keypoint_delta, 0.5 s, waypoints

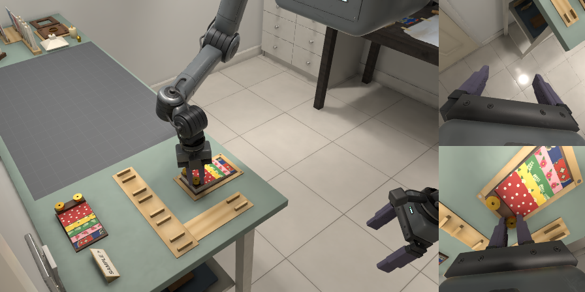R -86 782 782, 0 100 0, 99 0 15, 22. L 317 657 461, -48 88 4, 11 1 99, 94. Base. Camera 830, -1 64 77, 100 2 0

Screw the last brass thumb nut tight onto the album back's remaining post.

R500500500521500532479500467 L500500500 B500500500
